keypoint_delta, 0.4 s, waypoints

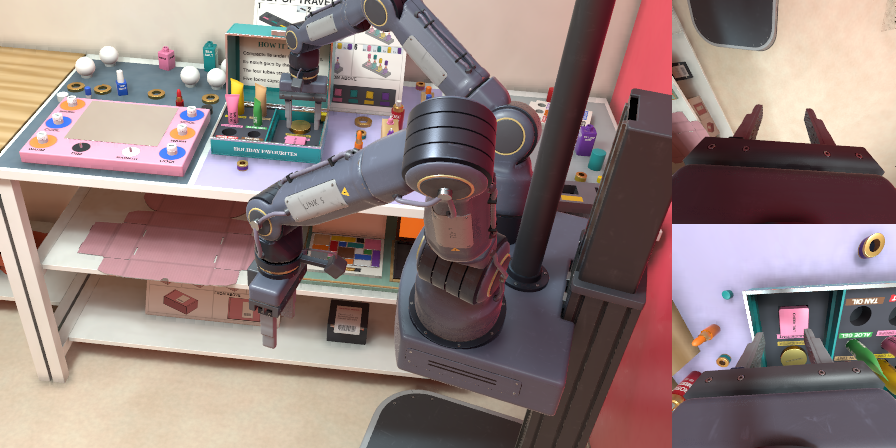R -40 892 1575, 0 100 0, -100 0 6, 56. L -52 822 814, 0 100 0, -35 0 -94, 60. Base. Camera 1749, 3 61 80, 100 -5 0

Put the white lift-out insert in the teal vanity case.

R645468543499500519502501479 L500500500 B500500500
